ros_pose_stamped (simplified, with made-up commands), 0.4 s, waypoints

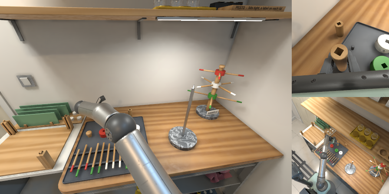R 687 255 84, 44 -63 -64, -82 -57 0, 29. Base. Head -9 30. Camera 22 137 601, 85 -13 -51, -15 -99 0
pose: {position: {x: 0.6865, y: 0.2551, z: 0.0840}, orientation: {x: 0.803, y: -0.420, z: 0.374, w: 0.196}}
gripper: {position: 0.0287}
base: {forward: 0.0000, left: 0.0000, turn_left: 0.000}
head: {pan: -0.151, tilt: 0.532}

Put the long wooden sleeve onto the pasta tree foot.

pose: {position: {x: 0.6866, y: 0.2548, z: 0.1271}, orientation: {x: 0.803, y: -0.420, z: 0.374, w: 0.196}}
gripper: {position: 0.0187}
base: {forward: 0.0000, left: -0.0002, turn_left: 0.000}
